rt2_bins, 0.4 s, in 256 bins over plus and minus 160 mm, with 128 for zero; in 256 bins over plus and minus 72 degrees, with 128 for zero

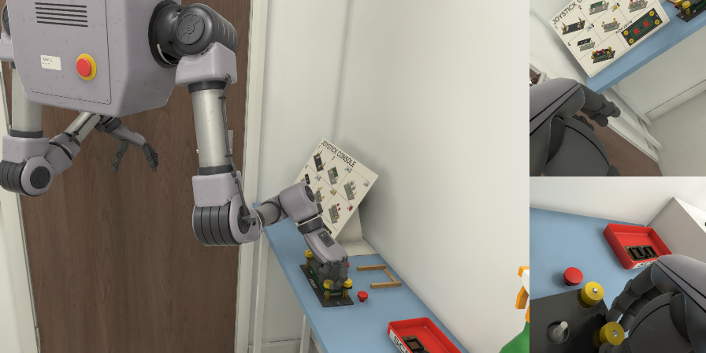R 255 -467 864, 0 -1 -100, -28 -96 1, 20, tips 15 29 124, 22 64 126, 5 64 125, -12 43 55, -28 41 50. L 320 189 1018, 0 0 -100, -70 72 0, 96, tips 15 12 123, 26 -105 124, 5 -106 125, -16 -106 122, -40 -102 103. Base. Camera -721 -684 1484, 87 37 -34, 41 -91 6

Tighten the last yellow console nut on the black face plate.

0 127 128 127 128 128 212 176 128 125 128 129 134 128 128 133 128 128 126 132 128 127 131 128 128 128 128 128 128 0 128 128 128 128 128 128 128 128 128 128 128 128 128 128 128 128 128 128
